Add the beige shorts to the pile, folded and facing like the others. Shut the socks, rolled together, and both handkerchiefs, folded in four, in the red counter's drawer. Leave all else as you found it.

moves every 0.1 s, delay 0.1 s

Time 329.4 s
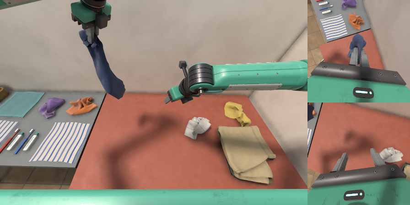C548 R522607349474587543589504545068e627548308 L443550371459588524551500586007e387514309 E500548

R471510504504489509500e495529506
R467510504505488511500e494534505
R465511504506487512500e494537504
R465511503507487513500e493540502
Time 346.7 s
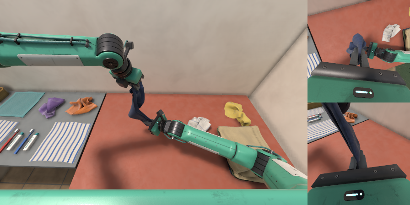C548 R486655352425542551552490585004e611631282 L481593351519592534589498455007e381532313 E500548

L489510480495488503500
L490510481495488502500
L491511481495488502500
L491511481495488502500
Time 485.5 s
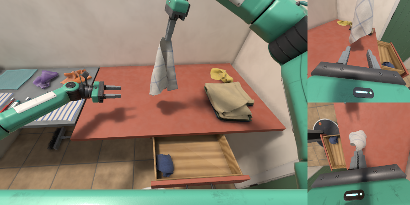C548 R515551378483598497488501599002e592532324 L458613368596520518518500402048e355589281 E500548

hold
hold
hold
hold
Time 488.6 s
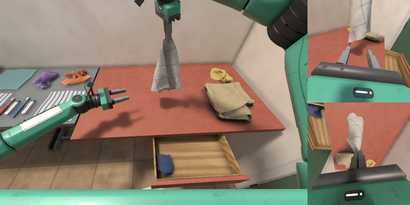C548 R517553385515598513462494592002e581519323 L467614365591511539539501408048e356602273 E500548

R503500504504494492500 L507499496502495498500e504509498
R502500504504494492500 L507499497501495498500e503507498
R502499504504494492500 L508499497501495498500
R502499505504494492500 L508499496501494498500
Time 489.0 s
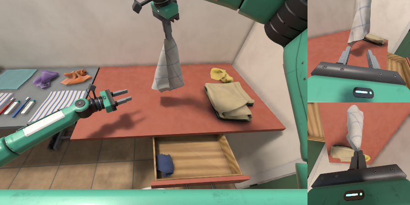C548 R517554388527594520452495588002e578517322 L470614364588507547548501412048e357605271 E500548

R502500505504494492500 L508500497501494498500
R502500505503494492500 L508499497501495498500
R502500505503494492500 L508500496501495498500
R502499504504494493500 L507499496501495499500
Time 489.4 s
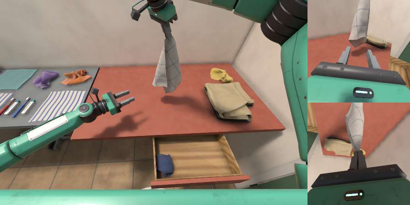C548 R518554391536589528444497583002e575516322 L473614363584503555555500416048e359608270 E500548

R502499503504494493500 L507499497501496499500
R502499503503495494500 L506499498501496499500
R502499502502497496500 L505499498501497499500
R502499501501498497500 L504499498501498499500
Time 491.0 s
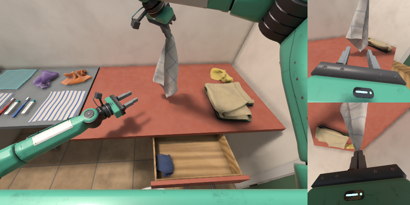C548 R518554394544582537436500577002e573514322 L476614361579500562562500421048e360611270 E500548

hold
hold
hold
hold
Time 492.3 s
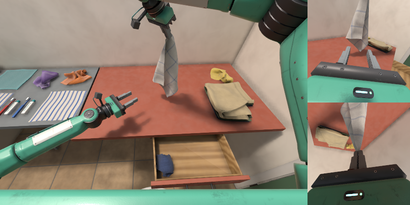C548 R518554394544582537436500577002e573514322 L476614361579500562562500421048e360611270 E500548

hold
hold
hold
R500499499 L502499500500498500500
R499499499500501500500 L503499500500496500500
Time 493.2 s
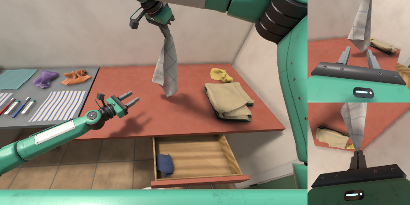C548 R517555394545582536437500578002e571515323 L478614362573500568568500427048e361609273 E500548

R494500499500503500500 L509500504500487500500
R494500499500503500500 L508500503500487500500
R494500499500503500500 L508500503500487500500
R494500499501503500500 L508500503500487500497
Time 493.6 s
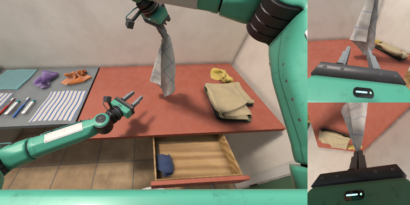C548 R514555394546582534440500580002e566515323 L481615364561500579579500439048e366611279 E500548

R494500499501503500500 L509500503500487500500
R495500499500503500500 L508500503500487500500
R495500499500503500500 L508500503500487500500
R494500499500503500500 L508500502500487500500
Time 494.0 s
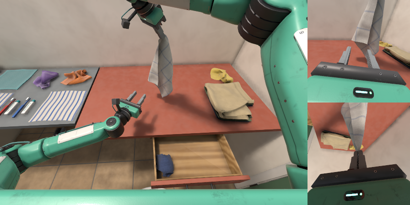C548 R511555394548582532445500583002e562516324 L484615366543500590590500457045e374618284 E500548

R494500499500503500500 L508499502500487500500
R494500499500503500500 L508499503500487500500
R494500499500502500500 L507500503500487500500
R494499499500503500500 L507500502500487500497
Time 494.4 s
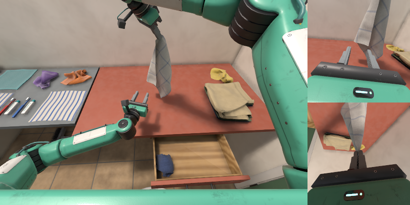C548 R508556394549582530448500585002e557517324 L487615367527500596596500473045e386626287 E500548

R494499499500503500500 L508500501500487500500
R494500499501503500500 L508500501500487500500
R494500499501503500500e487501498 L507500502500487500500
R494500499500503500500 L507499502500487500500
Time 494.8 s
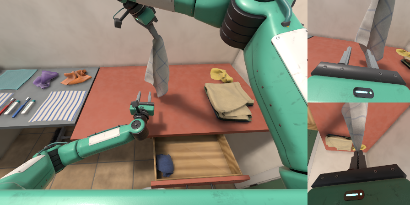C548 R505556395551582527452500588002e552519324 L490616369505500600600500495042e400632289 E500548

R494499499500503501500 L508500501500487500500
R494500499500503500500 L508501500500487500500
R494500499500503500500 L508500500500487500500
R494500499500503500500 L507500501500488500497
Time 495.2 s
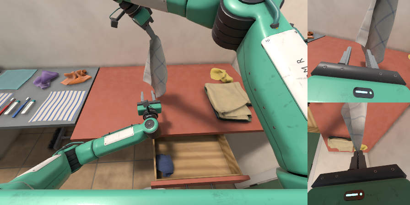C548 R501556395552582525456500590002e546519323 L493616370486500599599500514042e414637291 E500548

R495500499 L506500501500489500500
R496500499501502500500 L505500500500491500500
R497500498 L504499499500493500500
R498499498500501500500 L503499499500495500500
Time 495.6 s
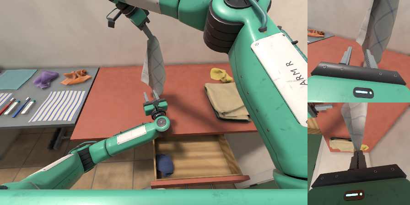C548 R499557395553582523460500592002e542521323 L496617370470500595595500530039e426639292 E500548

R499499499
hold
hold
L501499499
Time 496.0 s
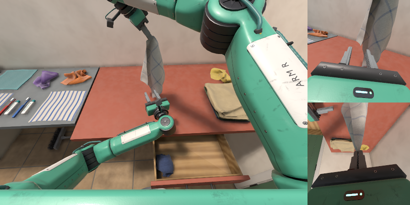C548 R498557395553582522461500592002e540521323 L496617370466500594594500534039e429639292 E500548

hold
hold
hold
hold
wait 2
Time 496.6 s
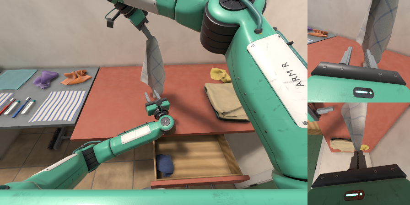C548 R498557395553582523460500592002e540521323 L497617370466500594594500534039e429639293 E500548

hold
hold
L499499503
L498499507
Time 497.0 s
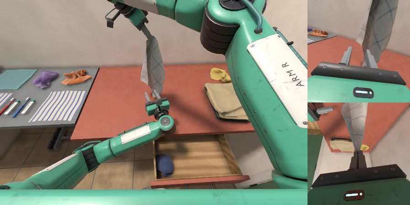C548 R498557395553582523460500592002e540521323 L497617370466500594594500534039e429639293 E500548

L497500511
L497500514500500500497
L495499518
L494499522e497492510
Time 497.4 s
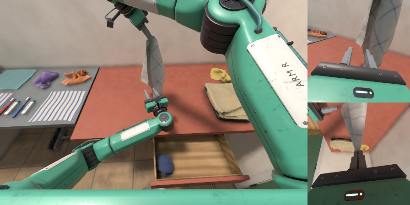C548 R498557395553582523460500592002e540521323 L495617376466500594594500534036e429638294 E500548

L493500523e496491511
L492500523
L492499523
L492499522500500500497
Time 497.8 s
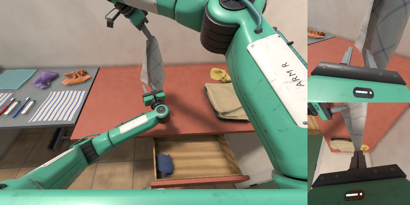C548 R498557395553582523460500592002e540521323 L492617387466500594594500534036e428635298 E500548

L493499519
L494499515
R501499498 L495499511
L497499508
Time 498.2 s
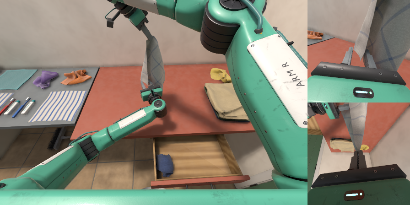C548 R498557395553582523460500592002e540521323 L489617395465500594594500535033e427633300 E500548

L499499503
hold
L501499499500500500482
hold
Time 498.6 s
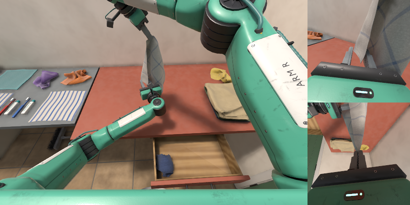C548 R498557395553582523460500592002e540521323 L488617397465500594594500535033e427632301 E500548

hold
hold
L500499499500500500484
hold
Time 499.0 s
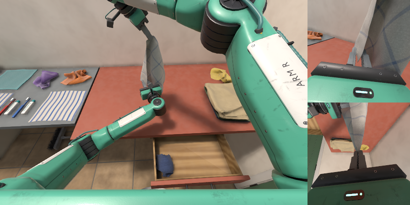C548 R498557395553582523460500592002e540521323 L488617397465500594594500535006e427632301 E500548

hold
L501499498
hold
hold
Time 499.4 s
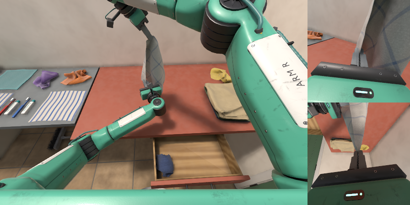C548 R498557395553582523460500592002e540521323 L488617397465500594594500535002e427632301 E500548

hold
hold
hold
hold
hold
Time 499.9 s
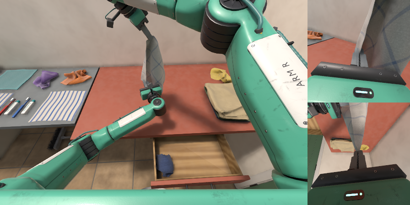C548 R498557395553582523460500592002e540521323 L488617396465500594594500535002e427632301 E500548

hold
hold
R501499498 L500498499500503500500
R501499497500501501500 L501498498500505500500
R501499497 L500499497500507500500e485498500
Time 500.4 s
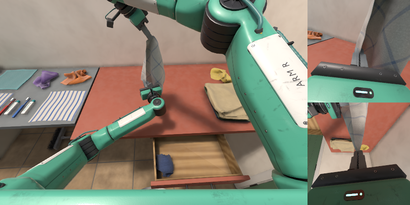C548 R498557395553582523460500592002e540521323 L488617396467500594594500533002e426632300 E500548

R501500496499501502500 L500500497500509500500
R502500496499501503500 L500498497501513500500
R502500495499501503500 L500498496501515500500
R502500495499501503500 L500498495500515500500
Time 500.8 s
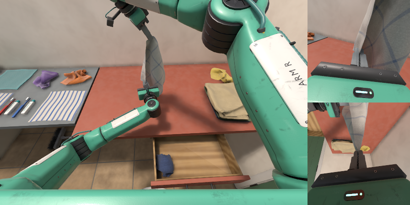C548 R498557394551584521462500592002e542521323 L488617396480500598598500520002e418631299 E500548

R502500495499501503500 L500499495500516500500
R503500495498501503500 L500499496500516500500
R503501495498501503500 L500499496500515501500
R503501495499501503500e504498500 L500497495501516501500
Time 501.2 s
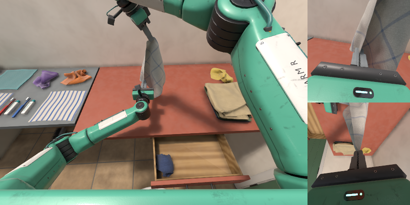C548 R499557393547586519463500593002e545521324 L488617394503500600600500497002e405629297 E500548

R503500495499501503500e504496499 L500497495501516500500
R503499494499501503500e504496499 L499497495500516500500
R503500494499501503500e505497500 L499497495500516500500
R504500495499501504500e506499501 L499498495500516500500
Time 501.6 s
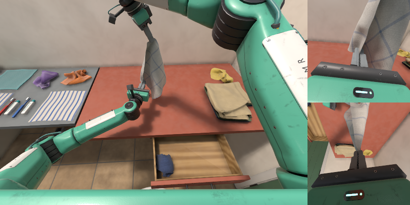C548 R500558391544588516465500593002e548519323 L488617392526500597597500474002e392624295 E500548

R504500495499501504500 L500498495500516500500
R505500495498501504500 L500498494500516501500
R505500495498502504500 L499497495501515501500
R505501494499502504500 L499497495501515500500
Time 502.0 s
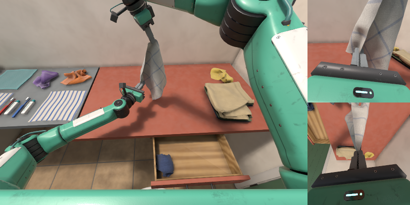C548 R501558390539591514466500594002e552518323 L487616390548500588588500452002e382617293 E500548

R505501494499501504500 L499497494500516500500
R505500494499501504500 L498497494500516500500
R505501493498502504500 L498496494500516500500
R506501493498502504500 L497496493500516500500
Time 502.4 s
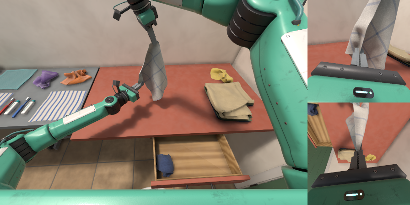C548 R502559388534593512468500595002e557518324 L486615389566500575575500434002e376612291 E500548

R506500494498502505500 L498496493500516500500e498503495
R507499493498502506500 L497497492500515501500e502508494
R508500492498502506500 L496497491500515501500e504509495
R509501491498502506500 L495495491500515500500e503505498
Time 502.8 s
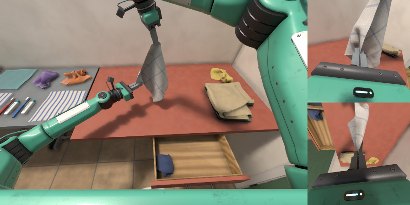C548 R504559385527596508471500596002e564519324 L484614386582500557557500418002e374613288 E500548

R510501491498503507500 L495493490500516501500
R511500491498503508500 L494491489499515504500
R512500491498502508500 L493489489498513507500
R512500491498502507500 L492488490497512509500
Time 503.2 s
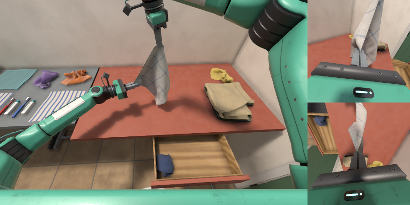C548 R508560382518598505474500597002e573520324 L481612382593503538538500407002e373611288 E500548

R512500491498503507500 L492488491497511511500
R512501492498502506500 L492488491497510512500
R512502493499502506500 L492488491497508513500
R511503493499502506500 L493488491497507514500
